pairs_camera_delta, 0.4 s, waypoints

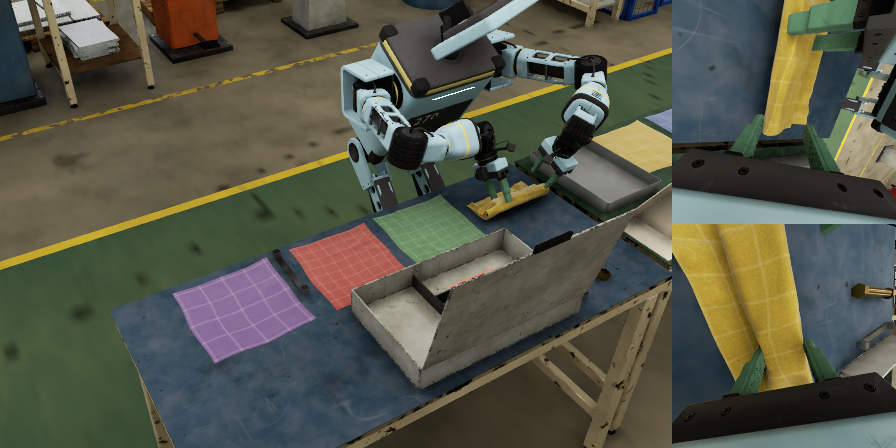R 502 -78 2129, 37 91 18, 43 0 -90, 53. L 624 -145 2127, -25 56 79, -47 -78 41, 55. Base. Camera 1272, -1 -80 -61

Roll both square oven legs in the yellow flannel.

R: position x=-1 y=+2 z=+2 rotation rx=-8.7 ry=+3.6 rz=-4.0 grip=-10 | L: position x=-9 y=+15 z=-5 rotation rx=+10.4 ry=-3.7 rz=+4.8
